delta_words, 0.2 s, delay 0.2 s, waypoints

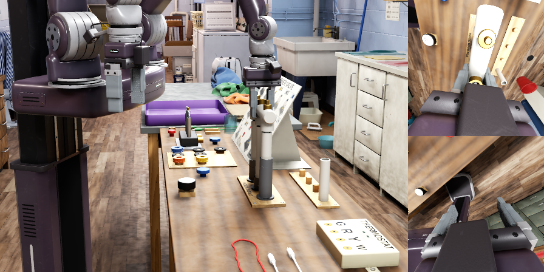R -159 206 1165, 0 100 0, -32 0 -95, 94. L 155 299 1525, 1 100 0, 99 -1 10, 35. Base. Camera 527, 0 23 97, 100 0 0

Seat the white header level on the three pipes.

R right 0 L down 6 tipnear 1 close 35 B501500500
